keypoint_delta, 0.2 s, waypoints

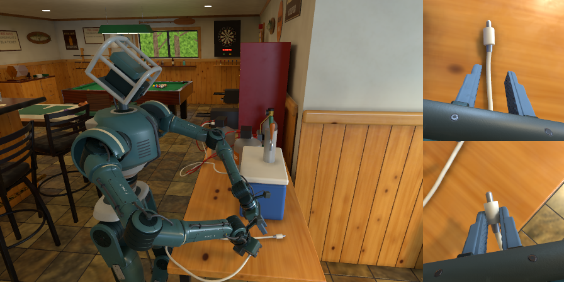R 143 737 760, 36 85 38, 73 0 -68, 17. L 216 745 902, 50 86 -8, -16 0 -99, 33. Base. Camera 1605, 0 36 93, 100 1 0

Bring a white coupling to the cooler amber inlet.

R500500501513500487488500511 L534514504514494505508494506 B500500500
